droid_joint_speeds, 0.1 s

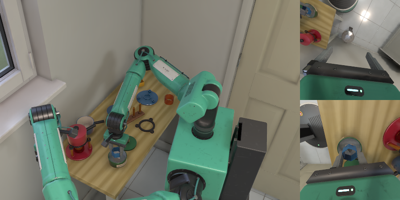R joints 97 37 -113 125 -97 72 1, 438 -129 875, 0 0 -100, 100 -7 0, 41. L joints 126 43 -103 98 -62 98 -125, 551 219 1202, 0 0 -100, 0 100 0, 110. Torso joints 613. Base. Camera 59 893 2193, 16 -73 -67, -97 -26 4

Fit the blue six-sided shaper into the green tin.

[-0.01, 0.03, 0.00, 0.01, 0.03, 0.00, 0.02, 0.66, 0.00, 0.00, 0.00, 0.00, 0.00, 0.00, 0.00, 0.00, 0.000, 0.000, 0.000, 0.00]
